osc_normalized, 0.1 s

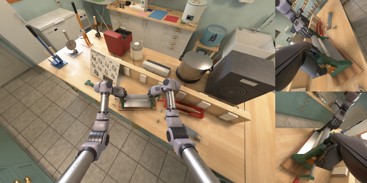R 594 -138 184, 15 4 -99, -1 100 4, 30, tips 15 24 124, 22 69 125, 5 69 125, -13 66 121, -32 64 110. L 591 144 183, 23 -1 -97, 1 100 -1, 30, tips 16 -25 124, 23 -70 125, 5 -70 125, -13 -68 122, -32 -66 109. Base. Head 0 60. Camera 227 0 902, 50 0 -87, 0 -100 0

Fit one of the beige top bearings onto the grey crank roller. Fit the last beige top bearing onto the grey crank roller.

[0.000, 0.000, 0.000, 0.000, 0.000, 0.000, 0.69, -0.006, -0.025, 0.006, 0.000, 0.019, 0.006, 0.000, 0.014, 0.006, 0.000, 0.000, 0.000, 0.000, 0.000, 0.000, 0.000, 0.000, 0.000, 0.000, 0.000, 0.000, 0.68, 0.000, 0.025, 0.006, 0.000, -0.023, 0.006, 0.000, -0.006, 0.000, 0.000, 0.000, 0.000, 0.000, 0.000, 0.000, 0.000, 0.000, 0.000, 0.000, 0.000]
